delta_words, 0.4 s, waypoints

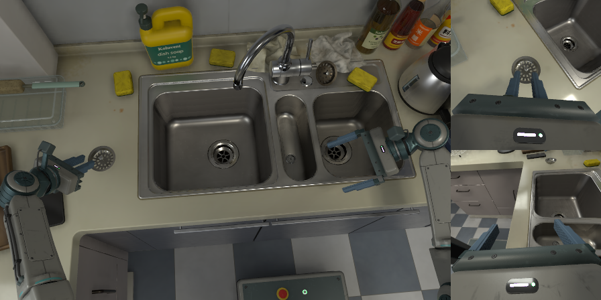R 288 836 291, -85 50 -18, -20 0 98, 110. L -375 897 323, 33 74 58, 87 1 -50, 22. Camera 1798, 0 93 37, 100 0 0

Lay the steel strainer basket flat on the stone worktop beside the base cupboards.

R away 1 tipaway 0 L left 9 up 42 near 18 tipaway 0 open 74
